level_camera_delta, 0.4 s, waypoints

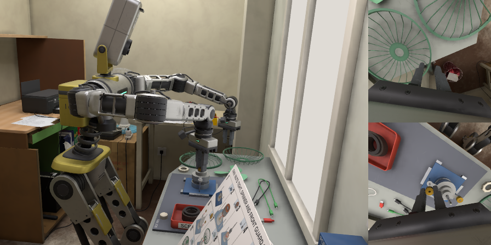R 84 458 1135, 0 100 0, -59 0 80, 19. L 251 506 1619, 0 100 0, -72 0 70, 28. Base. Camera 579, 1 25 97, 100 -4 0

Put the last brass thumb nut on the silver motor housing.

R499528500500500500495 B500500500
